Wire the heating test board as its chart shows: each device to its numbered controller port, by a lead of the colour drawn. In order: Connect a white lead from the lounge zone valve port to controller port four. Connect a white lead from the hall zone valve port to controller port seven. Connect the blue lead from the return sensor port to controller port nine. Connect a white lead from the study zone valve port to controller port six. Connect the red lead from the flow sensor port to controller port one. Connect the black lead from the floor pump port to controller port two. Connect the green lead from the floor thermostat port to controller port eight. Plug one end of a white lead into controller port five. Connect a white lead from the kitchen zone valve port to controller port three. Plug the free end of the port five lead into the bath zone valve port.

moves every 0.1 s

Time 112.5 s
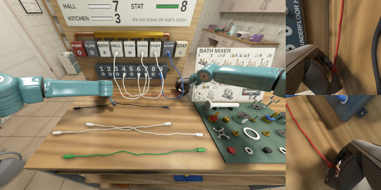C541 R563599368501600499461502592001t518534606i519557607m506543568e607531286 L438598368432571521474504404002t518466606i518442607m506457570e410537293 E500541

R500492501m500500497 L500491500m500500497
R500497500500499500500 Lt500497498m500500497
Lm500500497
Rm500501498
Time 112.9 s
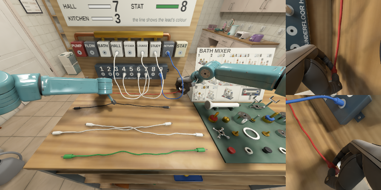C541 R563597368501600499459501591001t518534606i519557607m506543565e608531286 L438596368432570521474503404002t517467606i518442608m506456566e410535293 E500541

Lm500499498
R500500495e502495498 L500499496
R500498487 L500497488
R500495476 L500495475
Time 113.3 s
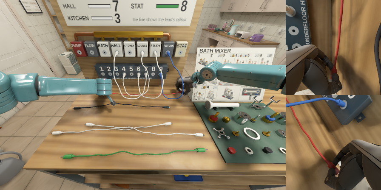C541 R563596364501600499459501591002t518534606i519557607m506544563e609529284 L438595365432570521474504404003t517466606i518442608m506456564e409535292 E500541

R500493463 L500494463
R500494453 L500495453t500496498m500500499e481493488
R500497446 L500497446i501504498e482493488
R500500443 L500499443499499500500t500494497i501505497e484496489
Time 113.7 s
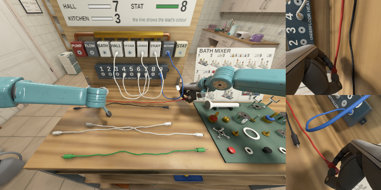C541 R563594344501600500459501591002t518534606i519557607m506544563e619525274 L438593345433571522473504404003t517466606i519442608m506456564e401532288 E500541

R499501443 L500501442i501506497m500499499e486500490
R499503449499503500500 L500501449499498500500t501493496e492501494
R499506458499508500500 L501501460500497500500t501492495i501507496
R499510469499513500500 L501501472500495500500
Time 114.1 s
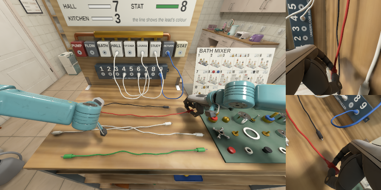C541 R563596325501600499466501594002t518534606i519557607m506544563e628528262 L438593326432571520476505403003t517466606i518442608m506455563e397533285 E500541

R498512478499517500500 L501500480499493501500t501491495i502508496
R498513484499517500500e497502506 L501500486499494501500t501492496
R498513489500514500500 L501501490499495500500t501495498i501505498
R499511494500509500500t501504498i501496498 L500501494t500496498i500504498
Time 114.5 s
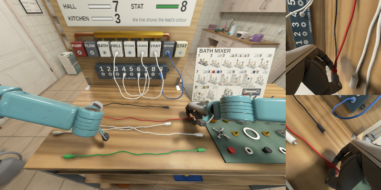C541 R562601319500600499488501599002t518534606i519557607m506544563e628530263 L438594320431571514484503401003t517466606i519442608m506455563e399534286 E500541

R499509497t501500500i500499500 L500501497500498500500i500504499
R500505499t500499500i500501500 Lm500501500
R500502500t500498500i500501500
R500501500500500499500t500497501i500502500
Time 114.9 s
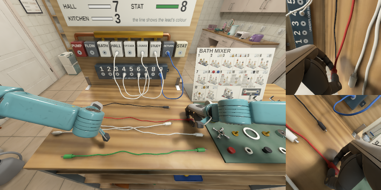C541 R562603318500600499489501599004t518533606i518559608m506544563e628531264 L438594320431571513485504401003t517466606i519442608m506455563e399534287 E500541

R500501500500500498500t500496501i500503500
R500501500501500494500t499496500i499504500
R499501500501501488500t500498499m500500501
R498501500502501483500t500500499i499503500
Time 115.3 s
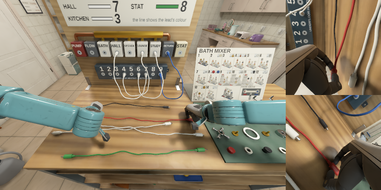C541 R562603318509600500490501600009t517529606i518562607m506544563e625530268 L438594320431571513485504401003t517466606i519442608m506455563e399534287 E500541

R498501500503500481500 L500500501
R498501500503500480500e471490531
R498501499503501480500
R498501500503501480500
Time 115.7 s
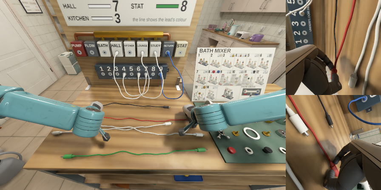C541 R563602318539592505491499600009t518529606i518563607m506544564e613526280 L438593320431571513485504401003t517466606i519442608m506455563e399534287 E500541

R498501500503501480500
R499502500502500479500
R499502500502500480500e459499523
R499502500502500483500t500504501i500496501m500499510
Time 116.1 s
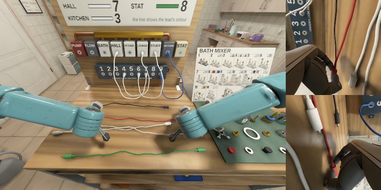C541 R563602318563577508491497600009t517530605i518564607m506544564e598525291 L438593320431571513485504401003t517466606i519442608m506455563e399534287 E500541

R499502500502500488500
R500503499501500493500i501496501
R501503499t501503500i501495500
R501503500499500499500i501495500
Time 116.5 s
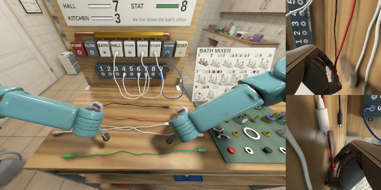C541 R563601319570571510490496599003t517534606i518560608m506543574e591526294 L439593320431571513485504401003t517466606i519442608m506455563e399534287 E500541

Rt501502500i501494499
Rt501500499i500498498
Rt501503498i501495497m500500498
R502501498t501506496i501493495m500500497
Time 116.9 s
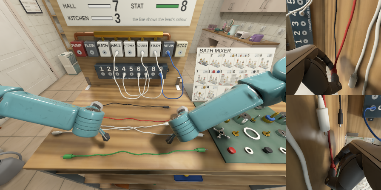C541 R563601319570571509491496599003t517534606i518559607m506543574e591526294 L438593320431571513485504401003t517466606i519442608m506455563e399534287 E500541

R501497499t501507497i501493497m500500497 L500499500
R501488500t501508497i501492497m500500497 L500497500
R500476500t501505498i501494498m500500497 L500493500
R500472500t501503499i501497499m500500497 L500490500
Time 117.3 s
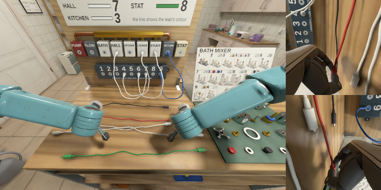C541 R563595318570571509490497599002t517534606i518558608m507544569e593523292 L438591319431571513485504401003t517466606i519442608m506455563e399534286 E500541

R500475500m500500497 L500491500
R500484500m500500497 L500494500
R500493500m500500497
hold
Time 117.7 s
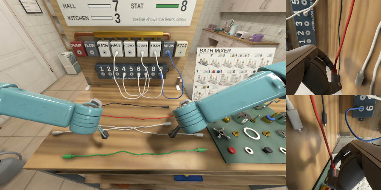C541 R563589318570571509490497600002t518534606i519558608m507544566e595518290 L438589319431571513485504401003t517466606i519442608m506455563e399532286 E500541

R500500500t500504498i500496498m500501498
hold
B499501500
B499509500
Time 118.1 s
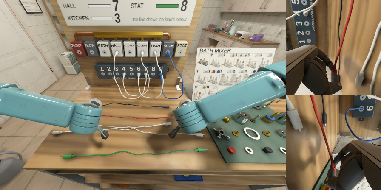C541 R563589318570571509490497600003t518534606i518558608m507545564e595518290 L438589319431571513485504401003t517466606i519442608m506455563e399532286 E500541

B500523499
B500538499
B499549499
B499555500
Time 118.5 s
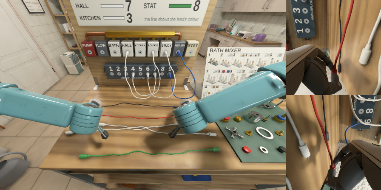C541 R563589318570571509490497599003t518534606i518558608m507545564e598518290 L438589319431571513485504401003t517466606i519442608m506455563e402532286 E500541

B499555499
B499548499
L501500500 B499537499
B500522500
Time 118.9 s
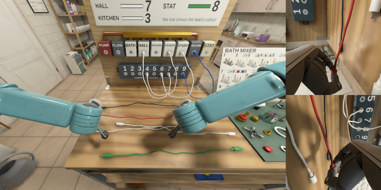C541 R563589318570571509491497600003t518534606i518558608m507545564e597518290 L439589320431571513485504401003t517466606i519442608m506455563e400532286 E500541

hold
hold
hold
hold
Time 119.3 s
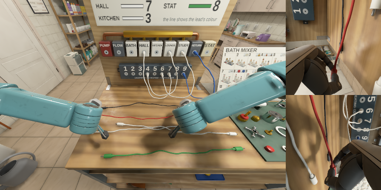C541 R563589318570571509490497600003t518534606i518558608m507545564e595518290 L438589319431571513485504401003t517466606i519442608m506455563e398532286 E500541

hold
hold
hold
R497494500500498500500t500505497i501495498 L501493500500501500500t502495498i501505497m500500501e500490499
R492488500500496501500t500509496i501492497 L503486500500504500500t502492496i501508495e500480497
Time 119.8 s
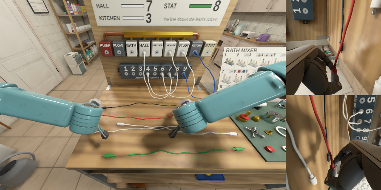C541 R562588318570571509490497599003t518534606i518558608m507545564e595518290 L439588319431571514484503401003t517466606i519442608m506455563e399531286 E500541

R482482501500492502500t501510495i502491496 L507476501500508500500t502490495i501510494e498476494
R473480503500489504500i502490495m500500499 L509469502500511499500t502489495i502510495e493477489
R465482504500485505500t501511495 L512466506500514499500m500500499
R461485504500483507500t501511494 L515466510501516499500
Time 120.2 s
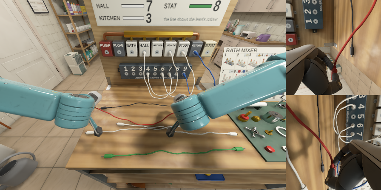C541 R552581320564574520475496597003t517534606i519558608m507545563e593513289 L442577321434571524469504405002t518466607i519442608m506455564e397522282 E500541

R459487504499482507500 L516467510501517499500t501488494i501511494
R459487505498482507500t502512493i502489494e495492499 L516467508500518499500t501486492i501513492
R458487505498482507500t502514492i503487493e493492499 L514467504500518499500t502483491i502515491
R458487505498482506500t502512493i502489494m500501499 L512467502500517499500t502481489i503516490
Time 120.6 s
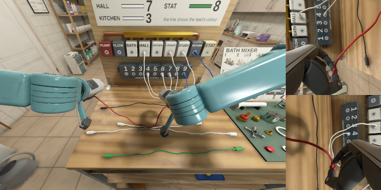C541 R534576322550580533451495587002t517534606i521558608m507545563e590510289 L449563325443572540447505416002t518466607i521442608m506455563e392516276 E500541

R458489505498481505500t502514493i500487493 L512469501500517499500t503480487i502518487
R458492506498481505500t503514493i496487492 L512472503500518499500t504478486i503520486
R457496506499481503500t504517491i501483489 L513477508501518499500
R456498507501481502500t505519489i503481487e483503507 L514482515500518499500
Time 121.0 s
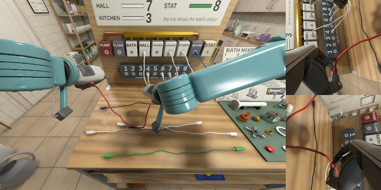C541 R518572324537584541433494574002t515535606i520558609m507546562e586510291 L454552326454572552429505429002t518466607i518442608m506455563e387514270 E500541

R455500507501481501500t505521487i503480485e481502507 L515484519500519498500t503477485
R455501507501481501500e479504507 L515485520500519498500
R455502507502481501500e480508508 L514486520500519499500
R456501508503480501500e481507508 L514486521500519499500
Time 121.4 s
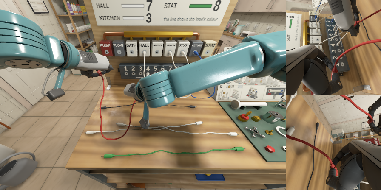C541 R499572328523583550415492553002t515535606i519558609m507546562e577512294 L461545334470573562413507451002t518466607i518442608m506455563e386515269 E500541

R460501512502481501500 L514487522500518499500
R465502519502482501500 L513489524500517499500
R475503531504483501500 L510494529500516499500
R485504542505485500500 L508499533500515499500
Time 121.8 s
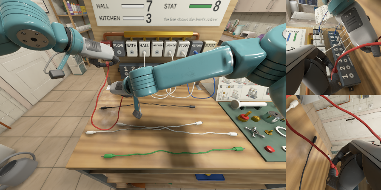C541 R481573336507581558404490525002t515535606i519558609m507546562e571516296 L468540346490574567403508477002t518466607i518442608m506455563e389516273 E500541

R492504550505486500500e493507503 L506502535500514499500
R496504553504486500500e490501501 L505503536500513499500
R498503549504488501500e487501501 L503503533500511500500
R498501542504491501500e485507503 L503502529501509500500
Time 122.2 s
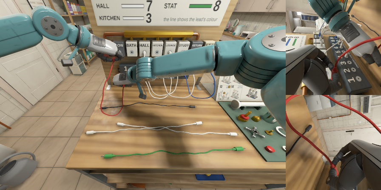C541 R478574356495577563401489506002t515535606i519558609m507546562e566517297 L471541360503574567401509495002t518466607i518442608m506455563e395520280 E500541

R499501538504493501500e489520506 L503502527501507500500
R500500536504495501500e492528507 L502501528500505500500
R500501532 L501501527
R500500522502499500500 L500500520t502477484
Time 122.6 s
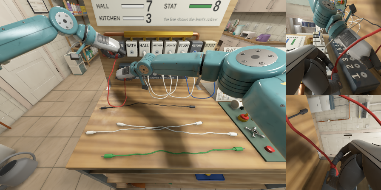C541 R477574370490575566401488498002t515535606i519558609m507546562e562527300 L472542370508574566400509502002t518466607i518442608m506455563e403524287 E500541

R500500512 L500500511501500500500
Rt506520487 L500499504t501478485i504519487m500499500
R500501501501500500500t506516491i503484489 L500500501t501482488i503516490m500499499
Rt505512494i502487492m500500499 Lt500486491i502512493m500499498
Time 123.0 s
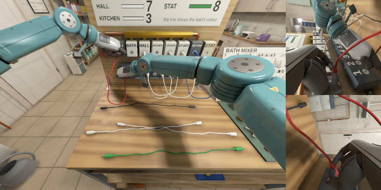C541 R477575374489574567401488497002t516535606i519558609m507546562e561531300 L472542375508574567400509502002t517466607i519442609m506455563e405524289 E500541

Rt504510495i502490493 Lt501489493i501510494m500500499
Ri502490494
Lm500500501
R500499501
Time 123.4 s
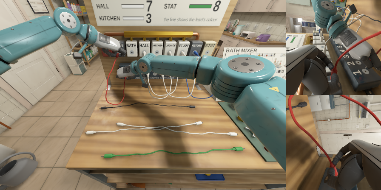C541 R477575375489574567401488497002t519534606i519558608m507545561e561530300 L472542375508574567400509502003t517466607i518442609m506455562e405524289 E500541

hold
hold
hold
hold
Rm500500501
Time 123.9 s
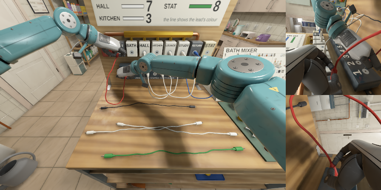C541 R477574375489574567401488498002t519534606i519557608m507545561e561531300 L472542375508574567400509502003t517466607i518442609m506454562e405524289 E500541

R500500501499500500500
R500500502497500500500 L500499502
R500500503495500500500 L500499503499500500500
R500500505492499500500 L501500505498501500500
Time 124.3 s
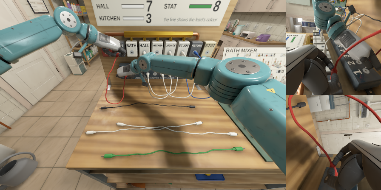C541 R477574375489576564401488498002t519534606i519557608m507546562e559532300 L472542375508574567400509502003t517466607i518442609m506454562e406524289 E500541

R500501506491499500500 L501500506
R500501505493499500500t501512494i502490494 L500500506
R500500505496500500500t501514493i502488493 L499500505
R500500504498500500500t500511495i501491495 L500500504
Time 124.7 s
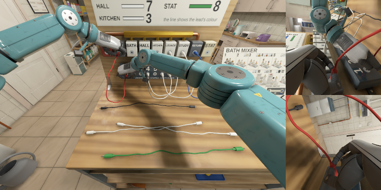C541 R477575377489582556401488498002t519534606i520558608m507546562e553536300 L472542378509575565400509503003t517466607i518442609m506454562e408524291 E500541

R500500504 L501500504
R501500505 L500500504
Rt501511494i502489494 L499500504
R501500503t502513492i503487492 Lt502488494i502511494
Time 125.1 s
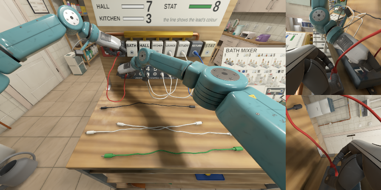C541 R477575378488583555401488498002t518534606i518558608m507546562e551537300 L472542379509575565400509503003t517466606i518442608m506454562e410525292 E500541

Rt502516491i503485491 Lt502486492i503513492
Rt502518490i504484490 Lt502484491i503515491
Rt502519488i504482488 Lt503482489i504517489
Rt502521486i504480486 Lt503479487i504519487
